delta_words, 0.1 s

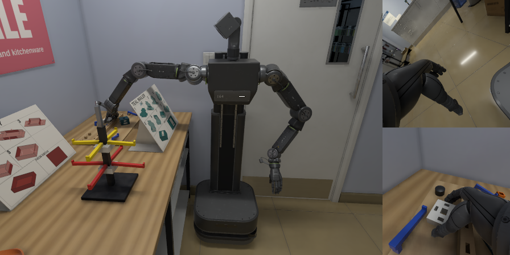R -578 559 1469, -52 85 11, 21 0 98, 70, tips 13 -3 105, 20 80 105, 5 81 106, -9 34 55, -18 33 50. L 480 894 1144, 0 100 0, 9 0 100, 81, tips 13 10 103, 18 -89 104, 3 -90 105, -11 -90 102, -24 -88 86. Base. Camera 1386, -1 39 92, 100 2 0

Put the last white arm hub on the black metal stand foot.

R down 2 tipaway 0 close 12t501508500i497493500m498492500r500500500l500500500 L right 0t500500500 B500500500
